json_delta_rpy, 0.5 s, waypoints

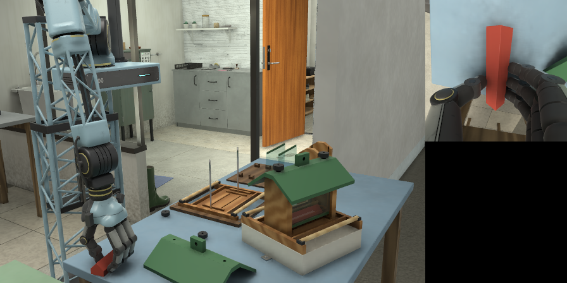R 561 -338 17, 2 1 -100, 94 35 2, 34, tips 0 -28 175, 30 29 178, 0 29 177, -30 29 177. Base. Camera 1483 -933 609, -65 72 -25, 75 66 -3

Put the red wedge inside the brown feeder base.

{"arm": {"position": {"x": -4.8, "y": 35.7, "z": 40.0}, "grip": 0.13, "thumb": {"thumb_x": 0.0, "thumb_y": 28.8, "thumb_z": -12.3}, "index": {"index_x": 0.0, "index_y": -17.9, "index_z": -5.0}, "middle": {"middle_x": 0.0, "middle_y": -17.5, "middle_z": -5.0}, "ring": {"ring_x": 0.0, "ring_y": -17.5, "ring_z": -5.0}}, "base": {"forward": 0.1, "left": 0.0, "turn_left": 0.0}}
